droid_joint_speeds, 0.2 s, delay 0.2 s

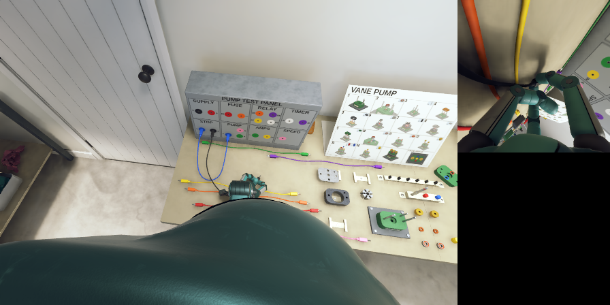R joints -14 -9 97 -5 -79 30, 440 22 857, 74 -21 -64, 62 -18 77, 20, tips 0 29 107, 11 7 149, -11 7 149. Torso joints 811. Base. Head 18 61. Camera 93 21 1688, 47 16 -87, 32 -95 0

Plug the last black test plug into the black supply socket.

[-0.02, -0.01, 0.12, 0.00, -0.11, 0.01, 0.96, 0.000, 0.000, 0.000, 0.000, 0.000, 0.000, 0.000, 0.000, 0.000, 0.000, 0.000, 0.000, 0.00, 0.00, 0.00]
